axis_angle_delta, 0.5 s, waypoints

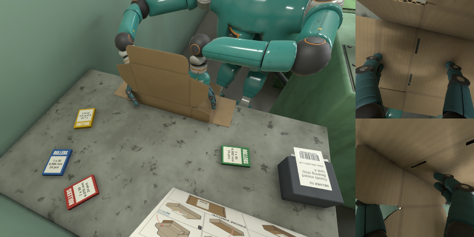R 606 -206 830, 33 60 -73, -91 40 -8, 81, tips 0 -50 146, 12 47 147, -12 50 147. L 500 -23 817, 17 8 -98, 39 -92 -1, 126, tips 0 76 145, 12 -74 146, -12 -75 146. Base. Camera 920 217 1378, -45 -37 -81, -58 81 -5

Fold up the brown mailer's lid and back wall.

right position: -0.1 0.0 -2.3; rotation: -0.51 0.83 0.24 0.9; gripper: 8.7; thumb: 0.0 -0.1 0.0; index: 0.0 1.1 0.0; middle: 0.0 0.0 0.0
left position: 0.0 0.0 -0.9; rotation: 0.19 0.92 0.35 0.4; gripper: 11.8; thumb: 0.0 -0.6 0.2; index: 0.0 0.0 0.0; middle: 0.0 1.2 0.4
base: 0.0 0.0 0.0
